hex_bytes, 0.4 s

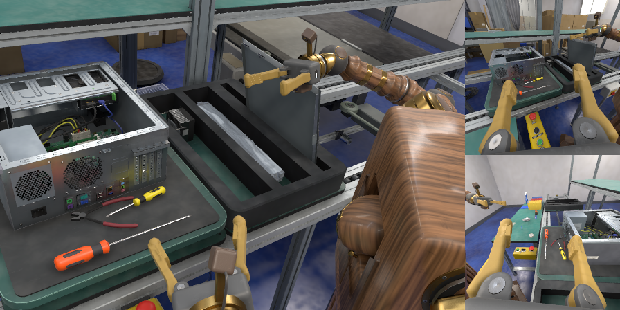R 128 408 823, -78 8 -62, -57 32 76, 100. L 13 434 395, -22 7 97, 94 -26 23, 100. Camera 788, 8 59 80, 99 -13 0

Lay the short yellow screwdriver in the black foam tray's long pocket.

7B87BEA2096E7568650008057FF7FD800800800000
